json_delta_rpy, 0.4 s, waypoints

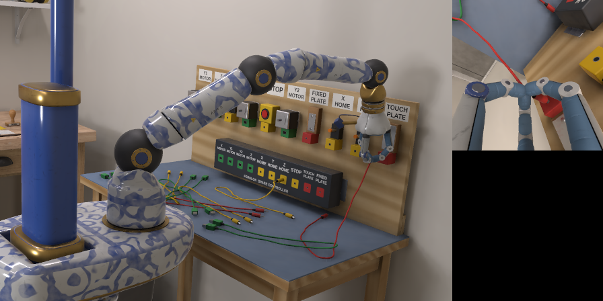R 675 -234 224, 25 4 -97, 95 15 25, 0, tips 0 -10 133, 7 -1 135, -5 -2 134. Base. Camera -678 -1105 582, 66 72 -23, 75 -66 7

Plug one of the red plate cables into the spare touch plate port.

{"arm": {"position": {"x": 7.3, "y": 0.8, "z": 0.1}, "grip": 0.24, "thumb": {"thumb_x": 0.0, "thumb_y": 22.9, "thumb_z": -22.0}, "index": {"index_x": -33.8, "index_y": -14.9, "index_z": -43.0}, "middle": {"middle_x": 33.0, "middle_y": -14.0, "middle_z": -42.0}}, "base": {"forward": -0.1, "left": 0.0, "turn_left": 0.0}}
